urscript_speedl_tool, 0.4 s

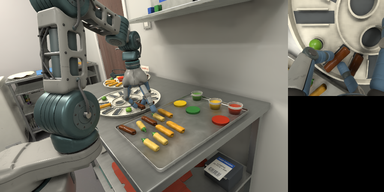R -61 291 654, 0 100 -1, 86 0 51, 17, tips 0 -18 157, 117 0 143, 0 18 158, -118 0 143. Base. Camera 320, -5 37 93, 99 14 0

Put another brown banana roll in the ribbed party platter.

speedl(in_tool([-0.005, 0.000, -0.023, 0.00, 0.00, 0.00]), a=5)
rq_move(215)
set_thumb([0.000, -0.015, 0.002])
set_index([0.000, 0.000, 0.000])
set_middle([0.000, 0.016, 0.005])
set_ring([0.000, 0.000, 0.000])
set_base([0.000, 0.000, 0.000])
